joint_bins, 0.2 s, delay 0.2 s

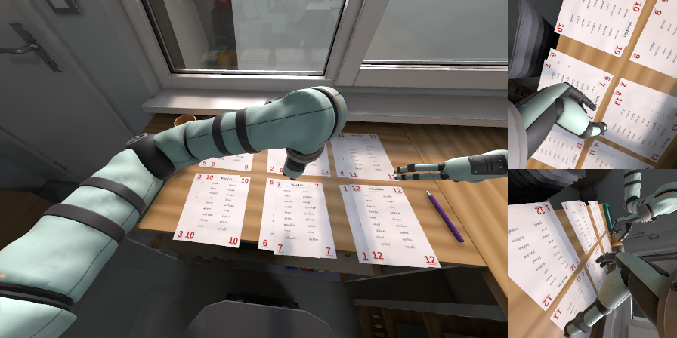R joints 14 88 12 111 138 -75 -57, 486 -351 116, 41 1 -91, 1 100 1, 81, tips 11 -22 97, 18 100 98, 3 100 98. L joints 93 23 -54 102 112 -131 -65, 516 -65 122, 75 -30 -59, 55 -21 80, 16, tips 12 -19 104, 13 -59 105, 6 -37 63. Torso joints 120. Base. Head 6 36. Camera 235 7 451, 59 9 -80, 10 -99 -3

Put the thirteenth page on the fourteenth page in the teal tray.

185 101 81 113 122 105 167 255 128 128 128 128 128 128 128 128 128 133 111 121 99 124 133 140 54 128 128 128 128 128 128 128 128 128 128 128 128 128 128 128
